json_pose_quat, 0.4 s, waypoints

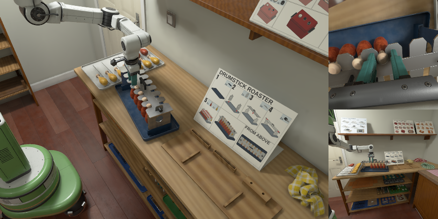R 604 -365 1064, 2 8 -100, 23 97 9, 33. Base. Camera 24 -1334 1905, 46 56 -68, 77 -63 0
{"arm": {"position": [0.604, -0.365, 1.064], "rotation": [0.004, 0.117, 0.992, 0.042], "gripper": 0.033}, "base": [0.000, 0.000, 0.000]}

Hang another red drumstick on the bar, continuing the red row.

{"arm": {"position": [0.607, -0.363, 1.105], "rotation": [0.002, 0.124, 0.992, -0.021]}}
